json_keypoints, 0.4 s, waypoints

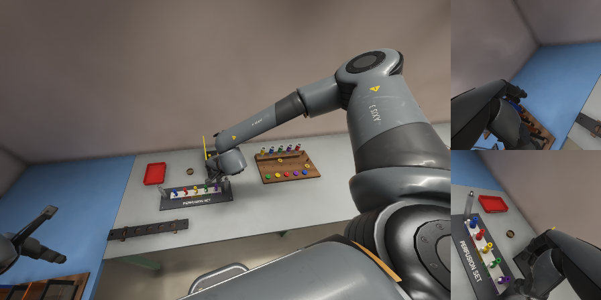R 483 -88 159, -2 -2 -100, 96 28 -2, 35, tips 17 21 123, 26 72 125, 6 73 125, -13 40 66. L 329 402 262, 0 1 -100, -51 -86 -1, 96, tips 17 13 122, 29 -106 123, 6 -107 125, -18 -107 121. Base. Head -17 48. Camera 126 -23 723, 64 -20 -74, -30 -95 0
{"right": {"points": [485.7, -86.1, 278.9, 456.9, -95.6, 159.5, 510.1, -80.3, 158.3], "thumb": [16.8, 20.6, 123.2], "index": [25.8, 72.3, 124.5], "middle": [5.6, 72.7, 124.5], "ring": [-13.1, 40.2, 66.3]}, "left": {"points": [328.5, 401.4, 382.3, 299.2, 352.6, 261.8, 358.2, 452.4, 262.8], "thumb": [16.9, 12.6, 122.0], "index": [29.1, -106.0, 123.5], "middle": [5.6, -106.9, 124.6], "ring": [-18.0, -107.0, 121.0]}, "base": [0.0, 0.0, 0.000], "head": [-0.302, 0.834]}

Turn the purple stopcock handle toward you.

{"right": {"points": [484.9, -85.7, 266.1, 460.1, -93.9, 146.6, 505.3, -81.0, 145.6], "thumb": [16.9, 24.8, 123.2], "index": [25.7, 67.2, 124.5], "middle": [5.6, 67.4, 124.5], "ring": [-13.3, 40.0, 66.2]}, "left": {"points": [328.4, 401.4, 382.3, 299.1, 352.6, 261.8, 358.2, 452.4, 262.9]}}
